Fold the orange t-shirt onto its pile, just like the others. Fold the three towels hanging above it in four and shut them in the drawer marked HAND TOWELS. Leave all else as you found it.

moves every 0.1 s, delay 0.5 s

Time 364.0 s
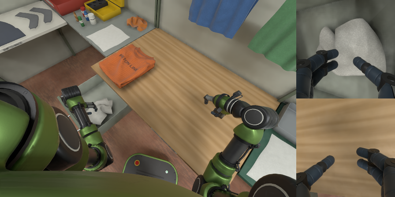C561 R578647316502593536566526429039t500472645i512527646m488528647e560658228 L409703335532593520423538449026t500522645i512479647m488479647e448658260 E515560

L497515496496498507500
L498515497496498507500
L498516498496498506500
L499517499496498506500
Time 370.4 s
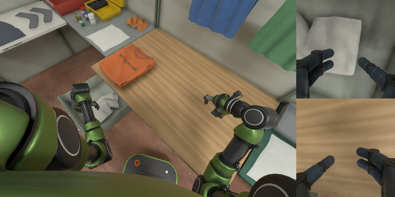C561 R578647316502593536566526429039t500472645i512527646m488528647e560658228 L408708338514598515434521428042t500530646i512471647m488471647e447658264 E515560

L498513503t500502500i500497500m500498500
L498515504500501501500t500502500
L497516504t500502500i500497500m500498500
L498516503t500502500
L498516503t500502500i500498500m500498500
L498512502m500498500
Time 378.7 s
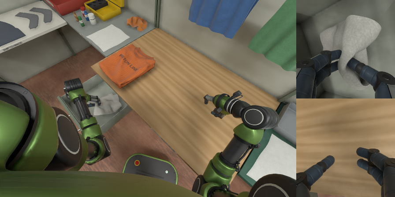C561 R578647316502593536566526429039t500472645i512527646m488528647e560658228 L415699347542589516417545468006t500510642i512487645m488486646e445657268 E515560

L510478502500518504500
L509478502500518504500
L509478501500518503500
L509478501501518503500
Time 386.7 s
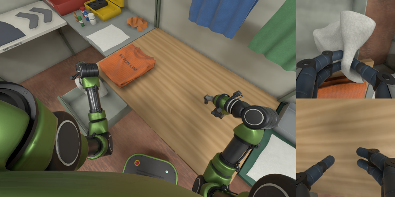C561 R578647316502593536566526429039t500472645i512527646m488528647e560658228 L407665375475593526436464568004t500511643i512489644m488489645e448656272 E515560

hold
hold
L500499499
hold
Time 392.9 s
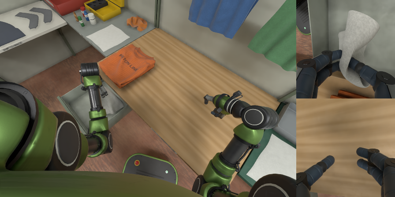C561 R578647316502593536566526429039t500472645i512527646m488528647e560658228 L430681355516597482434524571004t500509642i512488646m488488646e448656274 E515560

L489519510496500496500
L489519511497500497500
L489519511497500497500
L489519511497500497500
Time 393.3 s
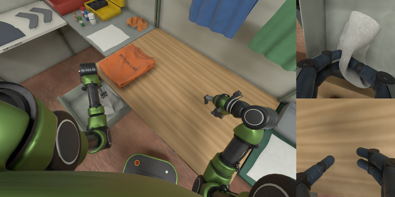C561 R578647316502593536566526429039t500472645i512527646m488528647e560658228 L427689358522595476436533569004t500509642i512488646m488488646e446655278 E515560

L489519511
L488519512498500498500
L487519513498500498500
L487519514498500498500
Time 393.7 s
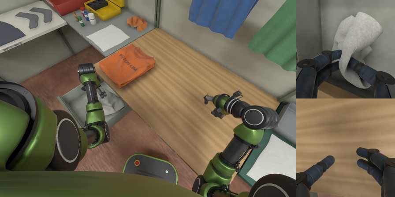C561 R578647316502593536566526429039t500472645i512527646m488528647e560658227 L423696362527592471437539567004t500509642i512487646m488488646e443653284 E515560

L487519514
L486519514499500499500
L486517514499500499500
L487515513499500499500
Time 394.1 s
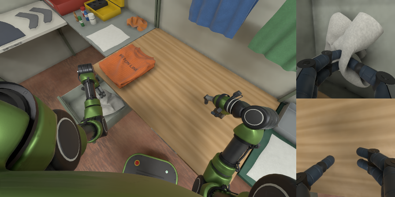C561 R578647316502593536566526429039t500472645i512527646m488528647e560658227 L419703367530590468439544566004t500509642i512487646m488488646e440650290 E515560

L489513512
L490511510500500499500
L492508508
L494506506
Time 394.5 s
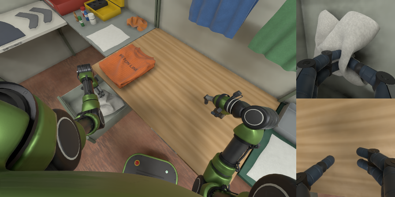C561 R578647316502593536566526429039t500472645i512527646m488528647e560658227 L414711372531589466440546565004t500509642i512487646m488488646e437646297 E515560

L496504504
L497502502
hold
hold
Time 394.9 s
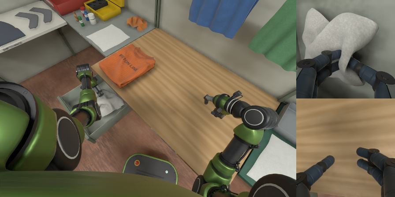C561 R578647316502593536566526429039t500472645i512527646m488528647e560658227 L410715376533588465440548564004t500509642i512487646m488488646e433641305 E515560

hold
L500500501500502501500
L499501502501503501500
L497501503501504502500
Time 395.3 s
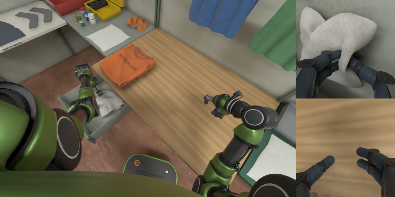C561 R578647315502593536566526429039t500472645i512527646m488528647e560658227 L408717378533588465440548564004t500509642i512487646m488488646e431638308 E515560

L496501503502505502500
L496501504502505502500
L497501503503505502500t500484492
L498500503503503502500t500486493i500515493m500515493
L499499501503501502500t500487494i500514494m500514494
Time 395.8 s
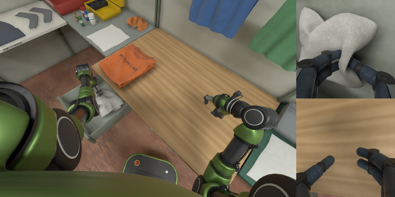C561 R578647316502593536566526429039t500472645i512527646m488528647e560658227 L408718378532588465441548565004t500509642i512487646m488488646e431637309 E515560

L499498501503500502500t500491497i500511496m500510496
L499499500503500502500t500502501i500501499m500501499
L499499500503501502500t500510503i500495500m500495500
L499499501503501502500t500510503i500495500m500495500
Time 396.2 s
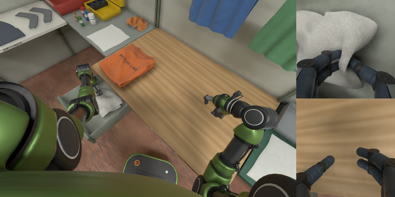C561 R578647316502593536566526429039t500472645i512527646m488528647e560658227 L407719380528589465444545569004t500509642i512487646m488488646e431637309 E515560

L498498501503500503500t500514502i500491500m500490500
L498498501503500503500t500507501i500495500m500494500
L499499501503500503500t500507500i500493500m500492500
L499499501503500502500t500503500m500496500
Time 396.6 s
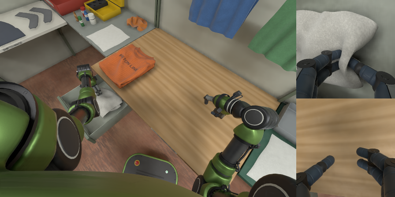C561 R578647316502593536566526429039t500472645i512527646m488528647e560658227 L406719381525591468443541572006t500510643i512487647m488487646e431638308 E515560

L499499501503500502500t500506500i500493500m500493500
L499499501503500502500
L498499501503500502500
L497499503
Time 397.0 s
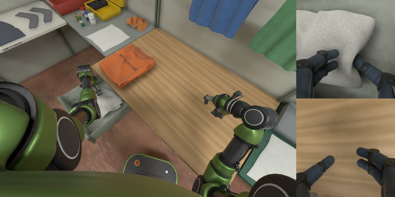C561 R578647316502593536566526429039t500472645i512527646m488528647e560658227 L405719382522593471443536573027t500523646i512479646m488479646e432640306 E515560

L494498505503499502500
L492497508503498503500
L490496510505498504500
L489494511506498505500
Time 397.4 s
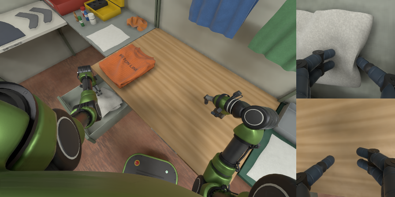C561 R578647316502593536566526429039t500472645i512527646m488528647e560658227 L404719382519595474442532575039t500529646i512473646m488472646e433641304 E515560

L491491508506497505500
L493485505506497505500
L492477502507497505500t500504500
L491470500507496505500t500506500
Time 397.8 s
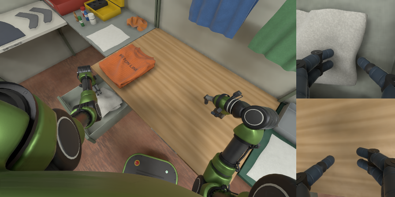C561 R578647316502593536566526429039t500472645i512527646m488528647e560658227 L403719384518596477441529575042t500530646i512471646m488471646e433641304 E515560

L489466497506496505500t500508500
L489464496505497504500t500509500
L488467495505498504500t500509500
L492474491504499503500t500501500
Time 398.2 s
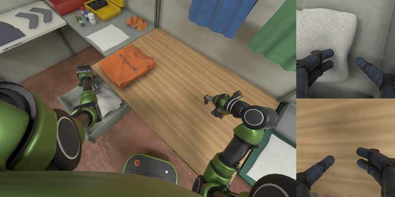C561 R578647316502593536566526429039t500472645i512527646m488528647e559658227 L400717387512598484437520575037t500525645i512471646m488471646e433642303 E515560

L494478488503500504500t500498500
L495479485503500504500t500497500
L496481481503500504500
L497482477504500503500
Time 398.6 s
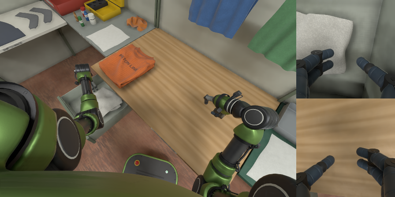C561 R578647316502593536566526429039t500472645i512527646m488528647e560658228 L397706387507599492433510573042t500531646i512471646m488471646e435646297 E515560

L498483474504500503500
L499484471504500503500
L500485468503500503500
L501486465503500503500
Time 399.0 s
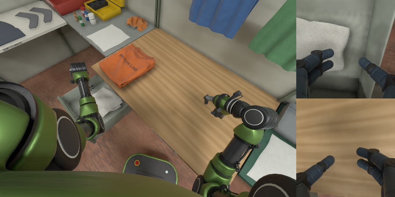C561 R578647316502593536566526429039t500472645i512527646m488528647e560658227 L394698383502600497432504573043t500532646i512471646m488471646e437649291 E515560

L501488464502500503500
L501490464502500503500
L501492468502500502500
L501494474
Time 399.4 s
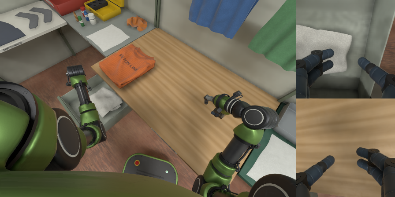C561 R578647316502593536566526429039t500472645i512527646m488528647e560658227 L393693376499600502432498573043t500531646i512471646m488471646e440653282 E515560

L500496481501500501500
L500497487
hold
L501499497
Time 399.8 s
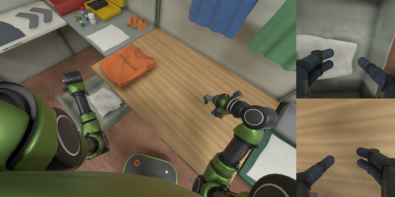C561 R578647316502593536566526429039t500472645i512527646m488528647e560658228 L393688362494600506432492573043t500531646i512471646m488471646e444656271 E515560

hold
hold
L500499499
Lt500499500
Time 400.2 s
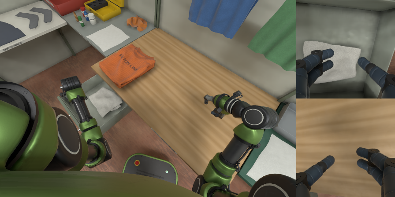C561 R578647316502593536566526429039t500472645i512527646m488528647e560658228 L393686355493599507432490573043t500531646i512471646m488471646e446658264 E515560

L500500497500499500500t500496499i500503500m500503500
L499502495499497500500t500497500
L498504490499494500500t500495499i500504499m500504499
L498507487498491500500t500498500i500503500m500503500
L497509483498488500500t500497500
L497511482497487500500t500493498i500506499m500506499
L497512482497486500500t500499500i500501500m500501500
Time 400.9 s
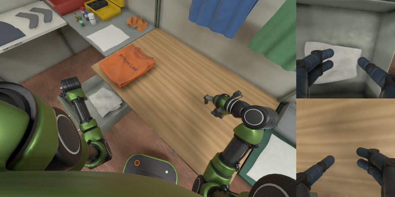C561 R578647316502593536566526429039t500472645i512527646m488528647e560658228 L393686354493599507432490573041t500530645i512471646m488471646e447658264 E515560

L496512482497486500500t500494499i500505499m500505499
L496512483497486501500t500500502i500501501m500501501
L496513483497486501500t500497500i500502500m500502500
L497514483497486502500t500500501i500501501m500501501
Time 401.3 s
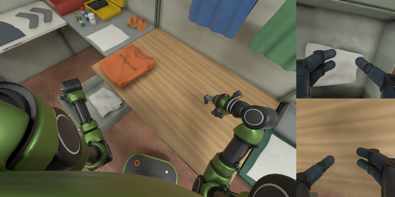C561 R578647316502593536566526429039t500472645i512527646m488528647e560658228 L392688350492600504425491566033t500526645i512475646m488475646e448658262 E515560

L496515483497486502500t500496499i500503500m500503500
L496515484497486503500t500490497i500508498m500508498
L495516485497486503500t500499500i500501500m500502500
L496515486497487503500t500496499i500504499m500504499
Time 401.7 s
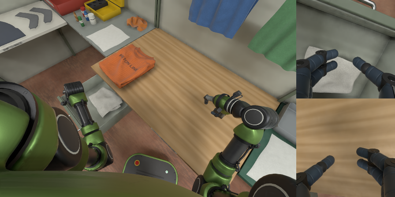C561 R578647316502593536566526429039t500472645i512527646m488528647e560658228 L391692345492600500416493554025t500521644i512479646m488478646e449658260 E515560

L496515488497489503500t500501502i500501501m500500501
L497511491497492503500t500499500i500501500m500501500
L498508493498494502500t500492497i500506498m500506498
Lt500499500i500501500m500501500
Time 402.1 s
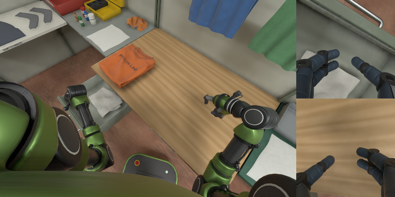C561 R578647316502593536566526429039t500472645i512527646m488528647e560658228 L390698338490599495407493537018t500517644i512482646m488482646e449658259 E515560

Lt500495498i500504499m500504499
Lt500504502i500498501m500498501
Lt500498500i500502500m500502500
Lt500503502i500499501m500498501
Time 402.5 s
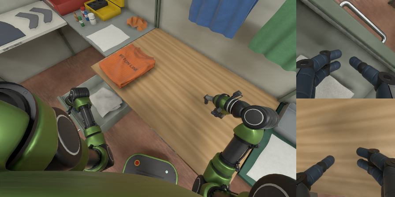C561 R578647316502593536566526429039t500472645i512527646m488528647e560658228 L388703334488599490404491525013t500515644i512485646m488484646e450658258 E515560

Lt500503501i500498501
L498499498m500498501
L496500496t500503501
L495500495500500501500
L495500494
L495499494
L495499494
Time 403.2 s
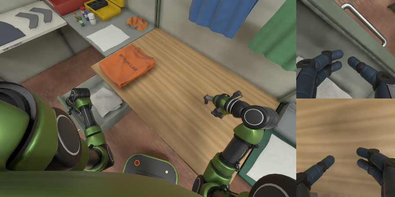C561 R578647316502593536566526429039t500472645i512527646m488528647e560658228 L388705333487598488403490521009t500513645i512487646m488486646e450658258 E515560

L495499495
L495500494
L494500493
L494500493
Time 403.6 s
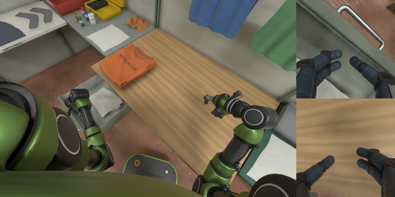C561 R578647316502593536566526429039t500472645i512527646m488528647e560658228 L387705332487598488403490521013t500516645i512486646m488485646e450658258 E515560

L494499493
L495499493t500502501
L495500493
L494500493t500503501
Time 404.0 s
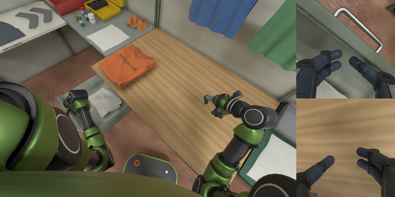C561 R578647316502593536566526429039t500472645i512527646m488528647e560658228 L385705330487598488403489522012t500514645i512486646m488485646e450658257 E515560

L494500493
L494500493
L494500493
L494500493
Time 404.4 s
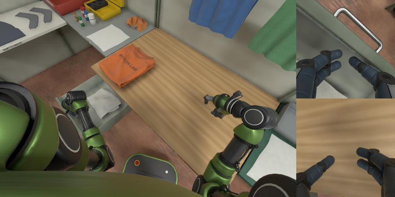C561 R578647316502593536566526429039t500472645i512527646m488528647e560658228 L383705329487598488403489522012t500514645i512486646m488485646e450658257 E515560

L494500494
L494500494
L494500494
L494500494t500503500
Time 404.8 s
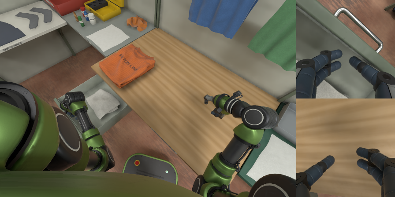C561 R578647316502593536566526429039t500472645i512527646m488528647e560658228 L381705327486598488403489522012t500515645i512486646m488485646e450658256 E515560

L494500493
L494499493t500504501
L494499494
L494499494
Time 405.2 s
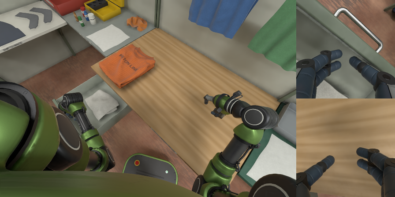C561 R578647316502593536566526429039t500472645i512527646m488528647e560658228 L379705325486598488403489522012t500515645i512486646m488485646e450658256 E515560

L494500494
L493500493
L494500494
hold
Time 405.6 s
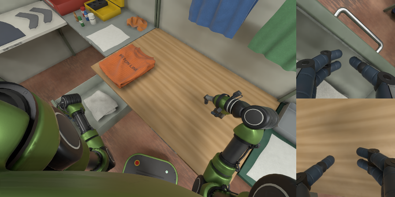C561 R578647316502593536566526429039t500472645i512527646m488528647e560658228 L377705323486598488403489522013t500515645i512486646m488485646e451658255 E515560

hold
hold
L499499499501499499500
L500497499502499499500
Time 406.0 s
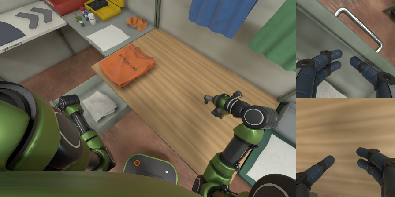C561 R578647316502593536566526429039t500472645i512527646m488528647e560658228 L376705322486598488403489521013t500516645i512486646m488485646e451658255 E515560

L500495500505498498500t500503501
L502493500507496498500
L502491501509494498500
L504489502511492497500t500500499i500499500m500499500
L504487503514490496500t500499499
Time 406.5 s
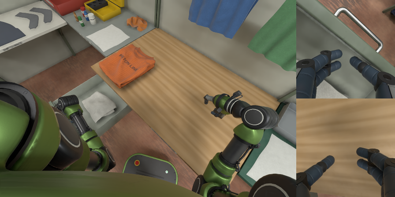C561 R578647316502593536566526429039t500472645i512527646m488528647e560658228 L375705321487598488403489521013t500516645i512486646m488485646e451658255 E515560

L504486504516488495500t500498499
L504486504517487495500
L505487505517487494500i500499500m500499500
L505490505517486493500
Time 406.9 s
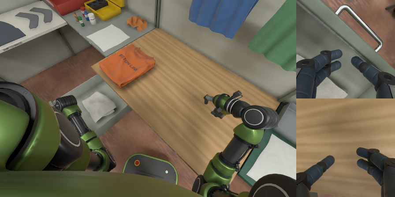C561 R578647316502593536566526429039t500472645i512527646m488528647e560658228 L376703322489599495402490517016t500519646i512486646m488485646e452658254 E515560

L505492505516486492500
L504495505515486491500
L505497506515486491500t500501500i500499500
L505498506515485490500
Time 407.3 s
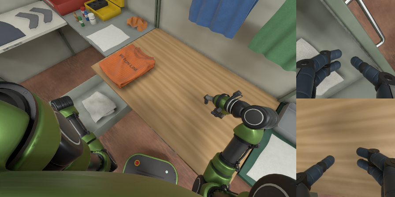C561 R578647316502593536566526429039t500472645i512527646m488528647e560658228 L377698324494599512400494501015t500517645i512485646m488485646e453658252 E515560

L505499507514485490500
L504499508514485490500
L504499508514485490500m500499500
L504499509513485489500
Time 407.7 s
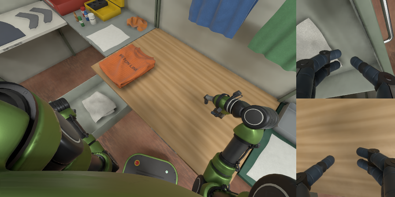C561 R578647316502593536566526429039t500472645i512527646m488528647e560658228 L379695326499595531401504484016t500517645i512484646m488484646e455658251 E515560

L504499509513485488500
L504499510513485488500
L504499510512484488500t500501500i500499500m500499500
L504499510512484488500
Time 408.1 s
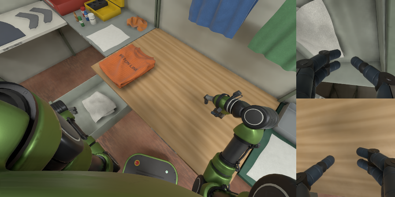C561 R578647316502593536566526429039t500472645i512527646m488528647e560658228 L381695330503588548407520468017t500518645i512483646m488484646e456658250 E515560

L504499510511485488500
L504500510511485487500
L504500511511485487500t500501500i500499500
L503500511511484487500
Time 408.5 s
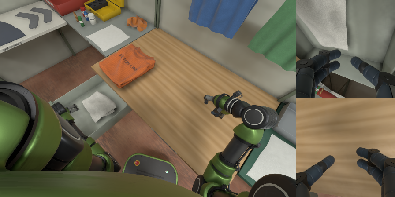C561 R578647316502593536566526429039t500472645i512527646m488528647e560658228 L382694333504580561417536458018t500518645i512483646m488483646e457658249 E515560

L503500510510484487500
L503499510509484486500
L503500510509485486500m500499500
L502500509509485486500
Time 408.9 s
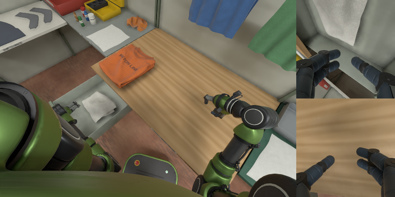C561 R578647316502593536566526429039t500472645i512527646m488528647e560658228 L383694338502568573435557449019t500519645i512482646m488482646e457658249 E515560

L501500508508484486500
L501499508508484485500
L501499508507484485500t500501500i500499500m500499500
L501500507507484485500
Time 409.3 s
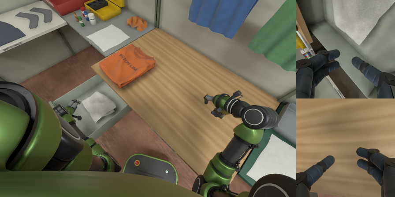C561 R578647316502593536566526429039t500472645i512527646m488528647e560658228 L384694342497558581456572446021t500520645i512482646m488482646e458658249 E515560

L501500507506484485500
L501501506506484485500
L501501507506484485500i500499500
L501502507505484484500
